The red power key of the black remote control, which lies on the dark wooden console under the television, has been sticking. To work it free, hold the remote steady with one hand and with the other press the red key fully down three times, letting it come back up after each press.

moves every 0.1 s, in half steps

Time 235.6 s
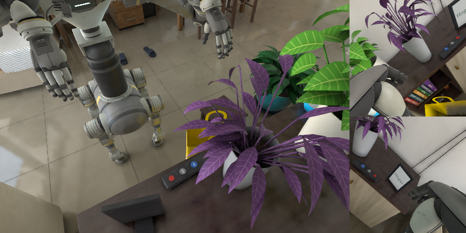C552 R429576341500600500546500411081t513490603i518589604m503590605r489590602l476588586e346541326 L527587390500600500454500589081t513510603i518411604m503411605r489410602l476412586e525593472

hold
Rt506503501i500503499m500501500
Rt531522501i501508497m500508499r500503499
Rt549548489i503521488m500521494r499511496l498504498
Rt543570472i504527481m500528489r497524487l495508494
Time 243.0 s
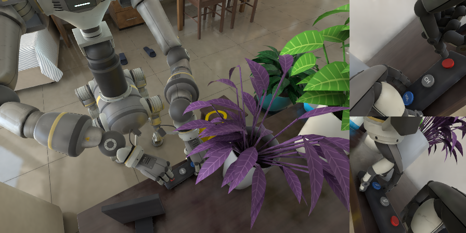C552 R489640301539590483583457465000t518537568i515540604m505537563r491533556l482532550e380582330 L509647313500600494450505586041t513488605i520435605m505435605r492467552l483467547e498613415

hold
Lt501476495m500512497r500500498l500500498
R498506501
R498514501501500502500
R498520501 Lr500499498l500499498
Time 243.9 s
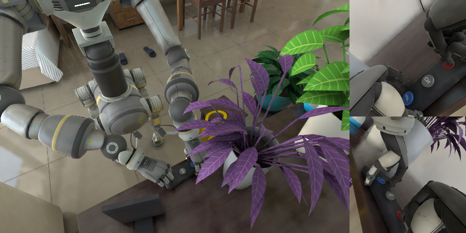C552 R489644301539591484583458465000t518537568i515539604m505537563r491533556l482532550e381585331 L509647313500600494450505586041t513488605i520435605m505435605r492466548l482466543e498612415

Ri500502501
R500506500i500501500
R500494500
R500482500i499501500 Lr499499499
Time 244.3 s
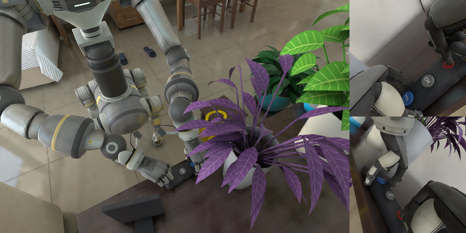C552 R489644301539591484584458465000t518537568i515540604m505537563r491533556l482532550e381585331 L509647313500600494450505586041t513488605i520435605m505435605r492465547l482465543e498613415

R500476500i499502501
R499488498i500500501
R500510500i500499500
R500526500
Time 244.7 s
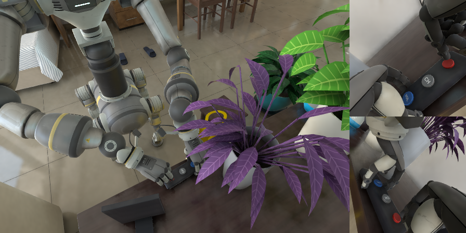C552 R489642301538591484584458465000t518537568i514541605m505537563r491533556l482532550e381583330 L509647313500600494450505586041t513488605i520435605m505435605r491464547l482465542e498613415

R500526500
R500520500
hold
R498506501
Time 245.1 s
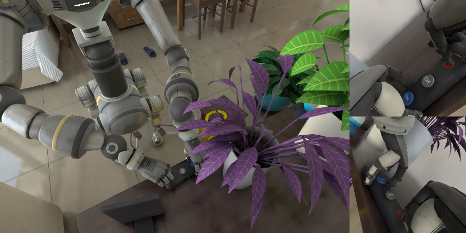C552 R489644301539590483583457465000t518537568i514540605m505537563r491533556l482532550e381586332 L509647313500600494450505586041t513488605i520435605m505435605r491464547l482465542e498612415

R499494498
R500482500
R500476500
R500488500
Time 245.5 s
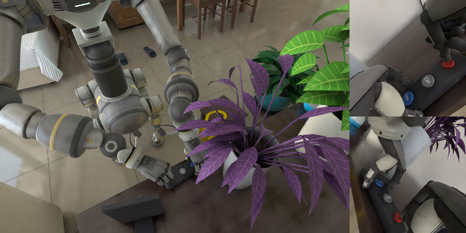C552 R489641301539591484584458465000t518537568i514540605m505537563r491533556l482532550e381583330 L509647313500600494450505586041t513488605i520435605m505435605r491464547l482465542e498613415

R500510500
R500524500
R500526500
R500520500
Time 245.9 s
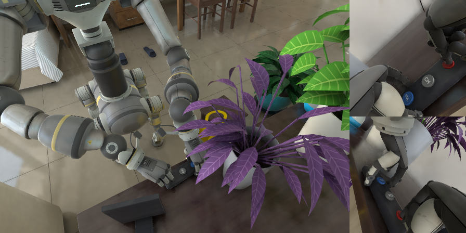C552 R489644301539591484584458465000t518537568i514540605m505537563r491533556l482532550e381585331 L509647313500600494450505586041t513488605i520435605m505435605r491464547l482465542e498613415

R498514501
Lt500476495
hold
hold
R500508500e502494496
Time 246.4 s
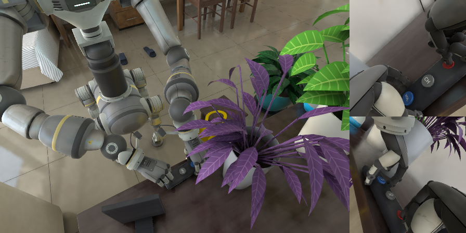C552 R489644301539590483583457465000t518537568i514541605m505537563r491533556l482532550e381586332 L509647313500600494450505586041t513488605i520435605m505435605r491464547l482465542e498612415

R500496500
R500486500
R500476500 Lt500477495i500511498m500511497
R494468502 Lt500489499i500505500m500506499
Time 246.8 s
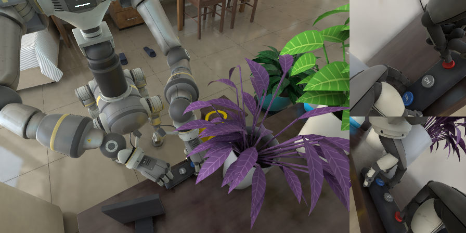C552 R489642301539591484584458465000t518537568i514540605m505537563r491533556l482532550e381583330 L509647313500600494450505586041t512488604i520435605m505435605r491464547l482465542e498613415

R488464508 Lt501500500i499500500m500501500
R478466517 L501496502t501501500i499499500m499500500
R469464525 L501490502m500499500
R461466532 L500480500t501500500i500499500
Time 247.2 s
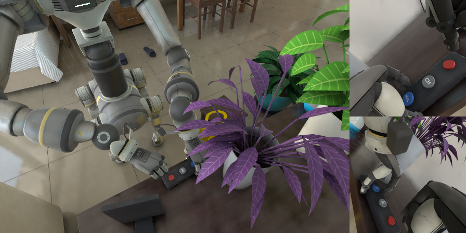C552 R485634305539591483584458465000t518537568i514540605m505537563r491533556l482532550e374579328 L509646313500600494450505586044t512491605i519434606m505434606r491464547l482465542e499613415

R459470536 L500470500t500500499i500499500m500499500
R460476538 L494464513t500504500i500495500m500495500
R461480539e455492500 L487464535t500507500i500492500m500492500r500500501l500501501
R459482540e456492502 L479464556t500509501i500490500m500490500r500502505l501502505
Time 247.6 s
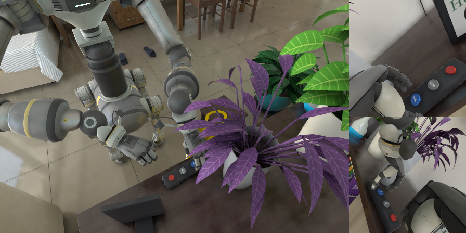C552 R476628313539591483584458465000t518537568i514540605m505537563r491533556l482532550e364577327 L508639316500600494450506586052t512494604i519429606m505429606r491464547l481465543e500613417

R458482542e456494505 L474464574t500509500i500489500m500489500r500501504l500501503
R458484542e457498507 L472466585t500510500i500489500m500489500r500501506l501501505
R459486540e459500507 L471468588t500510499i500492500m500489500
R465490537e464500507 L472470582t500508498i500493498m500491499r500501504l501501503
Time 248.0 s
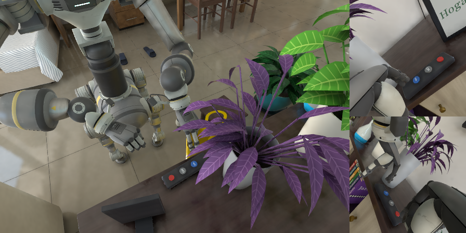C552 R467625321539591483584458465000t518537568i514540605m505537563r491533556l482532550e354576329 L502632333500600493450506586078t512506604i519415606m505416606r491466553l482467548e503616430

R470492531 L476476573r500500502e515504552
R479494523 L481482555l500500501e512500540
R487496513 L488488536t500501500m500499500r500500501l500500501
R494498506 L493494519
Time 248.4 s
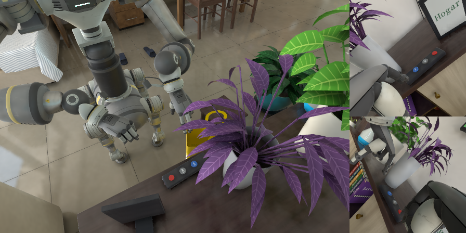C552 R462623327539591483584458465000t518537568i514540605m505537563r491533556l482532550e349576330 L498627345500600493450506586081t512511603i519414605m505410605r491466555l482467550e505616439

Li501496499
R500500500
hold
L500500500
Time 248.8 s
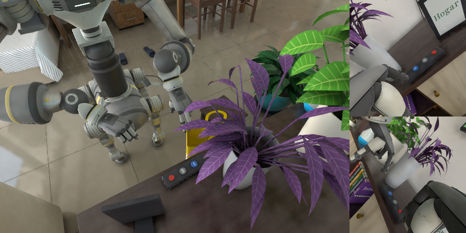C552 R462623327539591484584458465000t518537568i514540605m505537563r491533556l482532550e349576330 L498627346500600494450505586081t512511603i520412605m505410605r491466556l482467550e505616440

hold
hold
hold
hold
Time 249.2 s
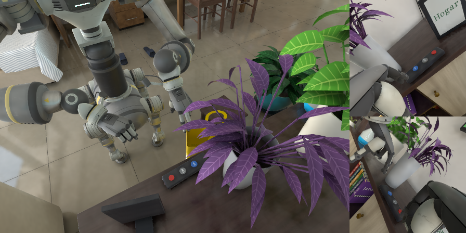C552 R462623327539591484584458465000t518537568i514540605m505537563r491533556l482532550e349576330 L498627346500600494450505586081t512511603i520411604m505410605r491466556l482467550e505616440

hold
hold
hold
hold
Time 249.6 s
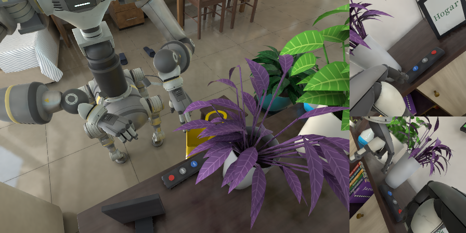C552 R462623327539591484584458465000t518537568i514540605m505537563r491533556l482532550e349576330 L498627346500600494450505586081t512511603i520411604m505410605r491466556l482467550e505616440

done
